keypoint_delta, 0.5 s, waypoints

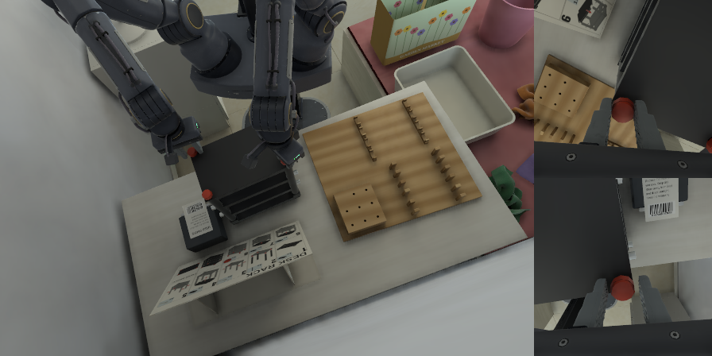R -339 791 384, 0 100 0, -96 0 -28, 34. L -86 787 342, 0 100 0, -66 0 75, 24. Base. Camera 1092, -16 93 35, 99 17 0

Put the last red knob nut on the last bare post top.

R502501500500500500500499500 L500504500515499483485500518 B500500500
